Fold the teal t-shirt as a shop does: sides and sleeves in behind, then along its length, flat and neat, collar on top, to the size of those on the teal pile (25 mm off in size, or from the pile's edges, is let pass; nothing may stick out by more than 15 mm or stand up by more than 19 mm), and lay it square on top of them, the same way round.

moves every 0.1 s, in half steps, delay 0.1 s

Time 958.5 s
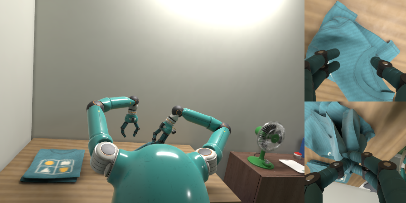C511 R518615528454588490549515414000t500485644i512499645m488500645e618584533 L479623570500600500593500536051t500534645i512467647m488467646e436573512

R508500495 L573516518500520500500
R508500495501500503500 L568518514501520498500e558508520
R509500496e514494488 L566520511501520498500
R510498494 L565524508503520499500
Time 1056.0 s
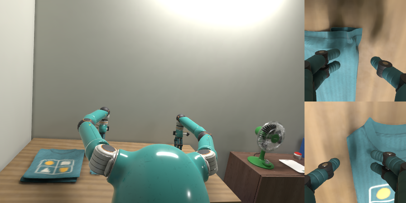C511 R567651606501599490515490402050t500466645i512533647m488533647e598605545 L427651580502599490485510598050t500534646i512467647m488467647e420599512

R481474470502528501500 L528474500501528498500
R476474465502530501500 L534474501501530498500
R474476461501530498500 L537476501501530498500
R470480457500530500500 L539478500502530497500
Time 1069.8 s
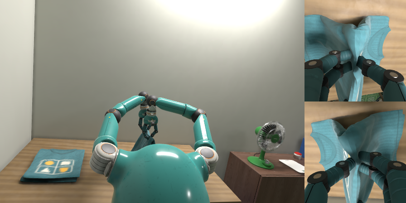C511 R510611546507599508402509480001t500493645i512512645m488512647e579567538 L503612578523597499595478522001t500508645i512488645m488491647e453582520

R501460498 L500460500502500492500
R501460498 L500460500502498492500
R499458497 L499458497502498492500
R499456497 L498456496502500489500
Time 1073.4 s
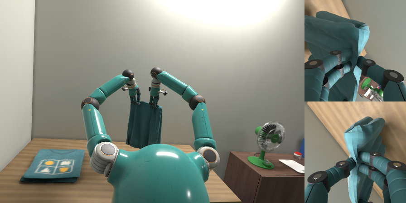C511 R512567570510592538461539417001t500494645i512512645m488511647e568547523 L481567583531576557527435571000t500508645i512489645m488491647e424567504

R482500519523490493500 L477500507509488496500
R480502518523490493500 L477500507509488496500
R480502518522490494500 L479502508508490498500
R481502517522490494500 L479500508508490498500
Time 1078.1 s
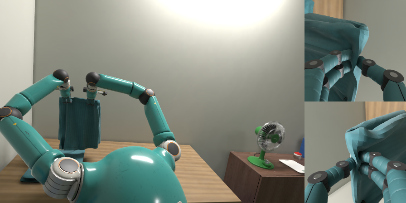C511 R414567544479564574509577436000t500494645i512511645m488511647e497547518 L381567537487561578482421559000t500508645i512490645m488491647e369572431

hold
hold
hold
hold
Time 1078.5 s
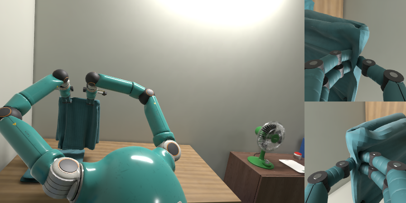C511 R414567544479564574509577436000t500494645i512511645m488511647e497547518 L381567536487561578481421559000t500508645i512490645m488491647e369572431

hold
hold
hold
hold
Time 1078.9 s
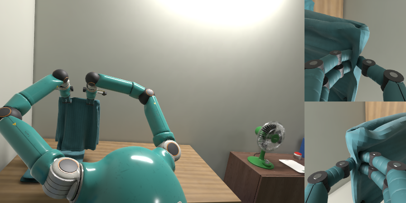C511 R414567544479564574509577436000t500494645i512511645m488511647e497547518 L381567536487561578481421559000t500508645i512490645m488491647e369572431

hold
hold
hold
hold
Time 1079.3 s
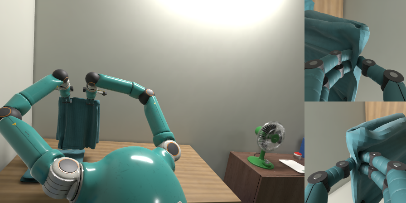C511 R414567544479564574509577436000t500494645i512511645m488511647e497547518 L381567536487561578481421559000t500508645i512490645m488491647e369572431

hold
hold
hold
hold
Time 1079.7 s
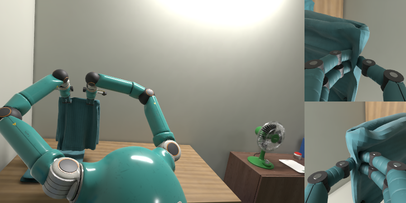C511 R414567544479564574509577436000t500494645i512511645m488511647e497547518 L381567536487561578481421559000t500508645i512490645m488491647e369572431

hold
hold
hold
hold
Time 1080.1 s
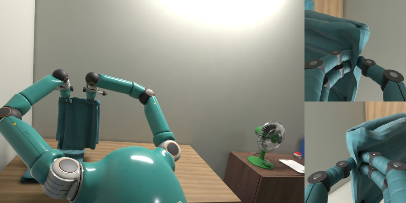C511 R414567544479564574509577436000t500494645i512511645m488511647e497547518 L381567536487561578481421559000t500508645i512490645m488491647e369572431

hold
hold
hold
hold
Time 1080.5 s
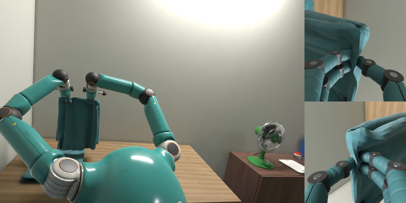C511 R414567544479564574509577436000t500494645i512511645m488511647e497547518 L381567536487561578481421559000t500508645i512490645m488491647e369572431

hold
hold
R495500504 L495500504502500501500
R488500509503500499500 L488500509
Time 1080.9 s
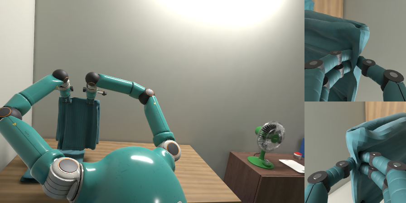C511 R414567544479564574509577436000t500494645i512511645m488511647e497547518 L381567536487561578482421559000t500508645i512490645m488491647e369572431

R483502513504500500500 L483500513503500502500
R483502513506500501500 L482500515506500501500
R482500515506500501500 L482500515506498501500
R481500517506500501500 L481498517506498501500
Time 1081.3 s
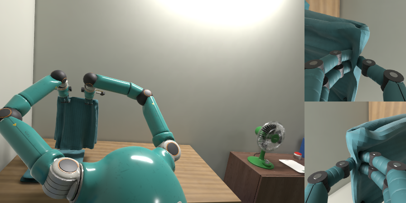C511 R409567547479561576509579439000t500494645i512511645m488511647e493548517 L377567540486558580482419556000t500508645i512490645m488491647e369573432

R478500517508500502500 L480500518506500501500
R477500519508500502500 L479500520506500501500
R476500521508500502500 L476500521508500502500
R476500521508500502500 L476500521508500502500
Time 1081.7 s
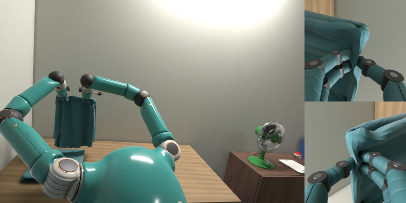C511 R405567552479557580508582444000t500494645i512511645m488511647e489550516 L372567544485554583483416552000t500508645i512490645m488491647e369575434

R476500521508500502500 L474500520508498502500
R473502522508500502500 L475498523508498502500
R474502524508500502500 L475500523509500501500
R474500524508500502500 L475500523509500501500
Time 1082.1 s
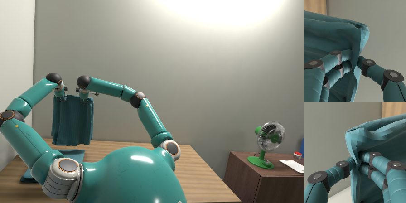C511 R400567556478552582506585448000t500494645i512511645m488511647e486552515 L367567549484550585484414548000t500508645i512490645m488491647e369576435

R475500523511500502500 L474500524508498502500
R475502523511500502500 L474500524508498502500
R474502524508500502500e479512488 L475502523508500502500
R475502523508500502500 L475502523508500502500
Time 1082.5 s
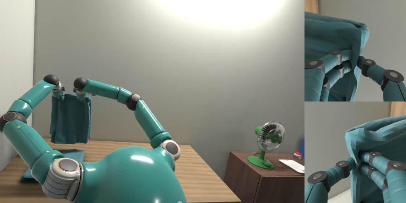C511 R394567562478546586505588454000t500494645i512511645m488511647e481556514 L362567554483545588485411542000t500508645i512490645m488491647e370579438

R476502521510500503500 L475502523508498502500
R477506524508500502500 L478504522509498501500
R477506524508500502500 L480504523509500501500
R479506520508500502500 L478506522506500501500
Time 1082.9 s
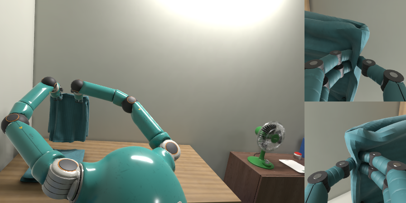C511 R389568567478541588504591459000t500494645i512511645m488511647e476559512 L357568559482539590485408537000t500508645i512490645m488491647e371581441

R480506518508500502500 L480506518506498501500
R482508519506500501500 L483506518506498501500
R483506518506500501500 L484504516506500501500
R485504517506500501500 L484504516506500501500
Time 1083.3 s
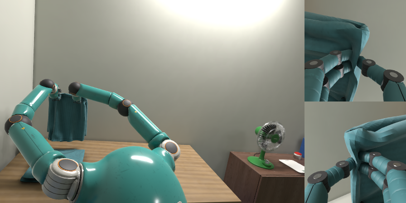C511 R385569571477536590503593463000t500494645i512511645m488511647e471564510 L352569564481536592486407533000t500508645i512490645m488491647e372583444

R487506513506500501500 L486504515
R488504512 L488504512503498502500
L494502506
R497500501502500501500
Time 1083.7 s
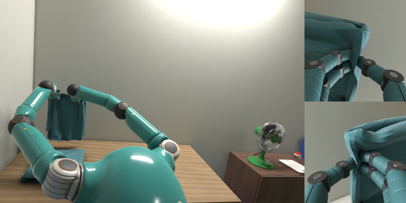C511 R382570574477533591502594466000t500494645i512511645m488511647e467569507 L350570567480533592487406531000t500508645i512490645m488491647e373584446

hold
hold
hold
hold
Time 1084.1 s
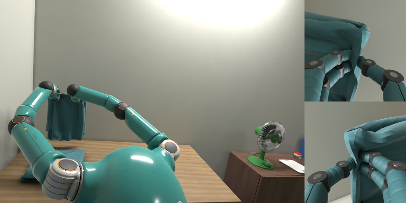C511 R382570574477533592501594467000t500494645i512511645m488511647e467569508 L350570567480533592487406530000t500508645i512490645m488491647e373584446

hold
hold
hold
hold
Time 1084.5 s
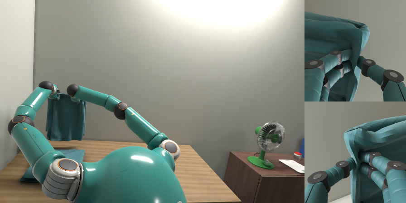C511 R382570574477533592501594467000t500494645i512511645m488511647e467569508 L350570567480533592487406530000t500508645i512490645m488491647e373584446

hold
hold
hold
hold
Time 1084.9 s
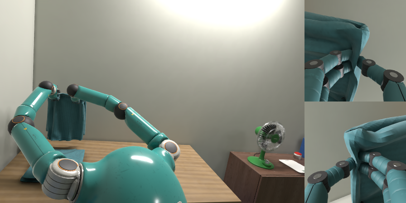C511 R382570574477533592501594467000t500494645i512511645m488511647e467569508 L350570567480532592487406530000t500508645i512490645m488491647e373584446

hold
hold
hold
hold
R500510500 L500508500498502499500
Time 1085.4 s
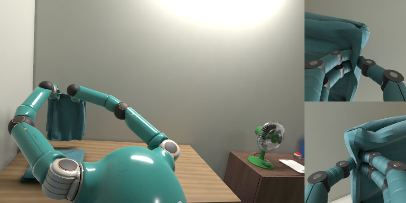C511 R382570574477533592501594467000t500494645i512511645m488511647e467569508 L350570567480532592487406530000t500508645i512490645m488491647e373584446

R500520500498498499500 L500518500
R500524500497498498500 L500524500498502499500
R501524498497500498500 L501524498497500498500
R501526494497500498500 L500524496497500498500
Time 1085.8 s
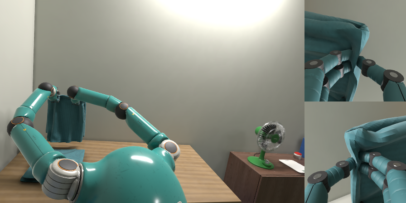C511 R382574574476534591502594466000t500494645i512511645m488511647e468569510 L350574567481534592487406532000t500508645i512490645m488491647e372586446

R503526495496500500500 L501526494497500498500
R503526490494500499500 L502528489494500499500
R505526484494500499500 L503526483494500499500
R506524478494500499500e509490505 L505524480494502499500
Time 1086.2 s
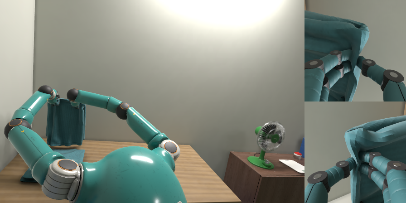C511 R382580573477537590503593462000t500494645i512511645m488511647e469569512 L350580565482537591486407535000t500508645i512490645m488491647e370588444

R507520476494500499500 L505522475494502499500
R507516472494500499500 L507518472494500499500
R508516467492500498500 L508518467494500499500
R510518464492500498500 L509518466492500498500
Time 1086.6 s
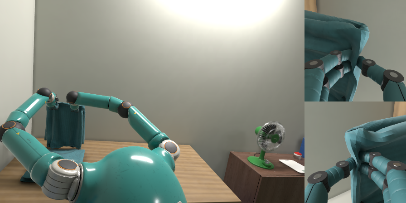C511 R383585567477542588504591458000t500494645i512511645m488511647e472567513 L351585559482542589485409540000t500508645i512490645m488491647e366590437

R510518464494500499500 L507518465492500498500
R510520467494500499500 L509520466492502498500
R509524468492500498500 L509524466492502498500e487500467
R508526467492500498500 L508526467492500498500e489498468
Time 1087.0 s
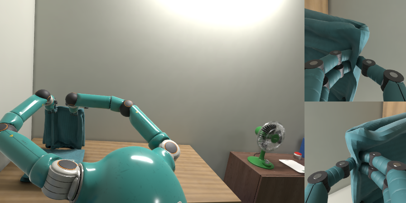C511 R385590559477547585505588453000t500494645i512511645m488511647e474565514 L353590551484547587484412545000t500508645i512490645m488491647e363590431

R508526467492498498500 L508526467492500498500
R509528468492500498500 L508530467492502498500
R509528468492500498500 L509528468492502498500
R509530466492500498500 L508530467492500498500
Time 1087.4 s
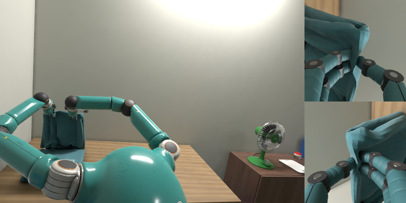C511 R387595553477551583506586449000t500494645i512511645m488511647e474565515 L355595545484552584483415549000t500508645i512490645m488491647e361590426

R509530466492500498500e503498499 L509530466492500498500
R509530466492500498500e499498497 L509532466492500498500
R509530466492500498500 L506532466492500498500
R508532467490500497500 L508532467492502498500
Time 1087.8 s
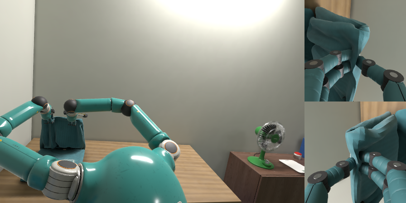C511 R389602545478556580508582444000t500494645i512511645m488511647e474565515 L356602538485557581482418554000t500508645i512490645m488491647e359592419

R509534468492500498500 L509534466492502498500
R510534467492498498500 L509534466492500498500
R509532466492498498500 L508532467492500498500
R509532466490500497500 L506534466492500498500
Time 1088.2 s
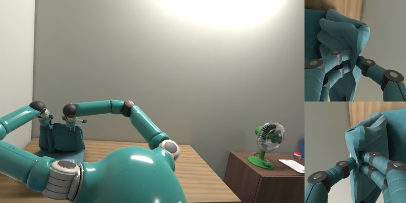C511 R390610538478561576510579439000t500494645i512511645m488511647e474567516 L358609530486561578481421559000t500507645i512490645m488491647e358593413

R509534466490500497500 L509534466490502497500
R508534467492500498500 L509532466489502498500
R508532467492500498500e496502495 L508532467491500499500
R509532468492500498500 L508534467492500498500
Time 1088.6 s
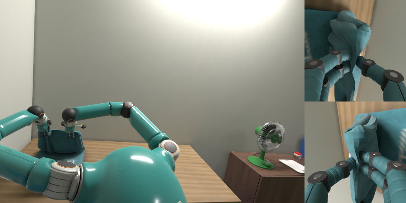C511 R392617530479566572511574434000t500494645i512511645m488511647e473569516 L360617523488567574481426564000t500507645i512489645m488491647e357594407

R510532467492500498500 L508534467492500498500
R508534467492500498500 L508532470492500498500
R507532469492500498500 L507532469492502498500
R508532470492500498500 L507534469492502498500e501498475
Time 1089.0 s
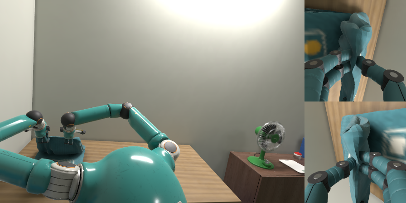C511 R394624523480571568512570430000t500494645i512511645m488511647e472570516 L361624516488571570480430568000t500507645i512489645m488491647e357595402

R508532470492498498500 L507532469492500498500e502496478
R508532470492498498500 L508532470492500498500e501500482
R508530470491500499500 L507532472492500498500e501502479
R508530470492500498500 L507530472492500498500e502498485
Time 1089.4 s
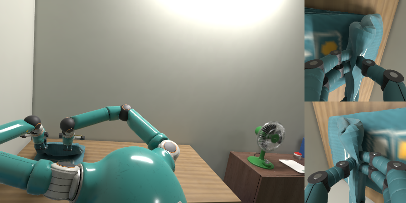C511 R395632516481575563514566426000t500494645i512511645m488511647e470573516 L363632509490575566479434572000t500507645i512489645m488491647e357594397

R507530472492500498500 L506530471492500498500
R506528474492500498500 L506528471492502498500
R507528472492500498500 L507528472492502498500
R507528472492500498500 L506526474491500499500
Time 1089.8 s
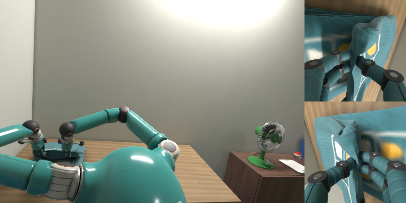C511 R397638510482579559514561422000t500494645i512511645m488511647e469576516 L364638502492579561478439576000t500507645i512489645m488491647e357594393

R506524474491498499500 L506526474489500498500
R507522476489498498500 L506524474490500497500
R507524476490500497500 L505524475490500497500
R507524476490500497500 L506522478489502498500
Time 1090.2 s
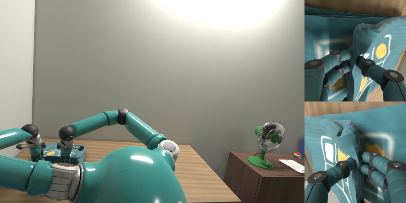C511 R398644504482583553516556419000t500494645i512511645m488511647e468579516 L366644496493583556478444580000t500507645i512489645m488491647e357595390

R506520478489500498500 L506520478489502498500
R506518478488500497500 L504518477489500496500
R506516478490498497500 L504518477490500497500
R506514478492498498500 L506514478492500498500
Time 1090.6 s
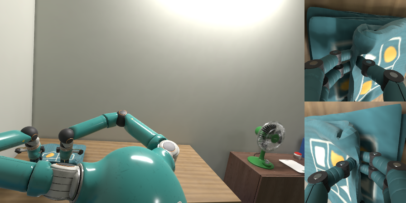C511 R399650498484588546517548414000t500494644i512511645m488511647e467583517 L367649491495587548477452585000t500507645i512489645m488491647e357595388

R506512478492500498500 L506512478491500499500
R505510480492500498500 L505510480492500498500
R504508481494500499500e499498497 L504508481494502499500
R503504488
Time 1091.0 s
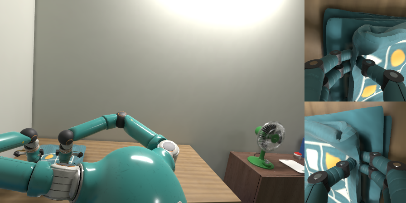C511 R400652494485590541518544412000t500494644i512512646m488511647e466584517 L368652487496590544477457587000t500507645i512489645m488491647e358595387

L500500496498500499500
L500500500
hold
hold
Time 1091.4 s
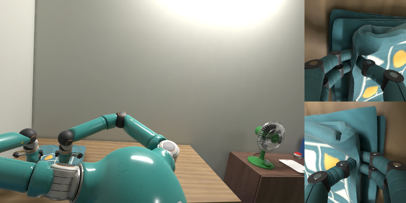C511 R401653493485590540518543411000t500494644i512512646m488511647e466583516 L368652485497591542477458588000t500507645i512489645m488491647e358594387

hold
R501502498502500501500 L499502497503498502500
R502502497506500501500 L500502496507498504500
R501502494508500502500 L500502496510498503500
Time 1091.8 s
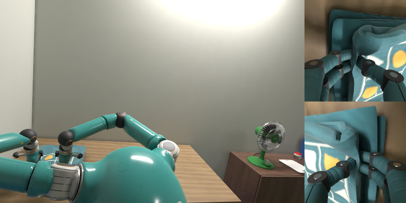C511 R401653492484589542518545412000t500494644i512512646m488511647e465583515 L368653485495589545477455587000t500507645i512489645m488491647e358594385

R501502494510502503500 L500502496512500503500
R501502494512502503500 L500504493512500503500
R501502494512500503500 L502502492512498503500
R501504494512500503500 L501502494512498503500
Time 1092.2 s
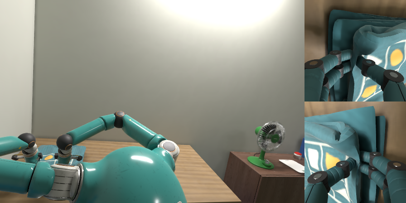C511 R401653491483585550516552416000t500494644i512512646m488511647e463582512 L369653484493585553477447582000t500507645i512489645m488491647e360593380

R501504494512502503500 L500502496512500503500
R501502494511502502500 L501504494510500503500
R500502496508500502500 L500502496508500502500
R501502498 L501502498504500500500
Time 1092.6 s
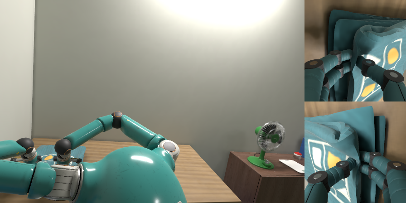C511 R401653490482580557514559421000t500494644i512512646m488511647e461582508 L369653483491580559479440577000t500507645i512489645m488491647e361592376

hold
hold
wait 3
R501502498501500498500t500519489m500482492 L498500499t500480489i500512495m500518492
R501502498503500499500t500507494i500495497m500492495 L499500497t500491494i500504497m500508495
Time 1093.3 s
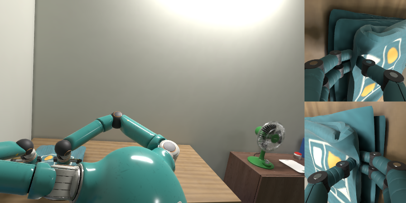C511 R401653490482580557514560421000t500494644i512512646m488511647e461582508 L369653483491580560479440577000t500507645i512489645m488491647e361592376

Rt500488500i500509500m500508499 Lt500511500i500490501m500490499
R501500498t500476501i500518501m500518500 L499500497t500521501i500481502m500482500
R499500497t500474502i500520501m500520500 L499498497t500525501i500480502m500478500
R500498496t500480501 L502498497t500520501i500486501
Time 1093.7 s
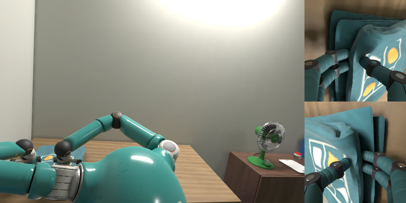C511 R401653490482579558515561422023t500480645i512520645m488520646e461582507 L369653482491580560478440577022t500520645i512480646m488481646e361592376

R501500494498500499500t500492500i500512501m500510500 L503500495498500499500t500508500i500489501m500492500
R500498496t500499500m500504500 L501500494i500491501
R501496494498500499500i500501500m500501500 L500496496498500499500i500492500
R502496492497500501500i500498500m500499500 L501496494t500499500i500497500
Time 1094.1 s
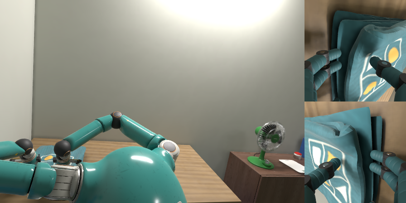C511 R401653489482580557515560421048t500467645i512533646m488532646e461582507 L369653481491580559478441578047t500533645i512468647m488469646e362591375

R502496492497500501500 L502496492498500499500i500502500
R501494491498500499500 L503496490
R501494491498500499500 L502494492497500501500
R502494489497500498500 L501492491i500502500
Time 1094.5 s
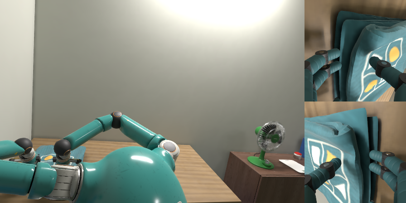C511 R402652487482581556515558420046t500468645i512531646m488531646e461582507 L369652479492581558478442578046t500532645i512468647m488469647e362590373

R503488490494500499500 L502488489494500499500
R503482490491498499500 L500484488490502497500
R504478493489498498500 L498480492489502498500
R504476498488500497500 L498478496488500497500
